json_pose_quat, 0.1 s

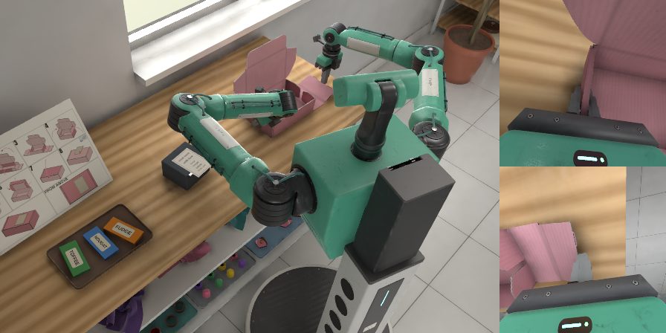R 706 -341 33, -5 7 -100, 31 -95 -8, 0. L 599 16 23, 56 18 -81, 32 -95 1, 9. Base. Camera -606 701 1293, 59 -33 -74, -43 -90 5
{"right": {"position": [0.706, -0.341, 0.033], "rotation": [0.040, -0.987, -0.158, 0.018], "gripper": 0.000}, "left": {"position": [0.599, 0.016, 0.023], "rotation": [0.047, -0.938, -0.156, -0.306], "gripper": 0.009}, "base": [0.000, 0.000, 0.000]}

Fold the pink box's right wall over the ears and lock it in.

{"right": {"position": [0.704, -0.334, 0.043], "rotation": [0.116, -0.980, -0.157, 0.029]}, "left": {"position": [0.602, 0.016, 0.018], "rotation": [0.048, -0.932, -0.157, -0.323], "gripper": 0.000}, "base": [0.000, 0.000, -0.001]}
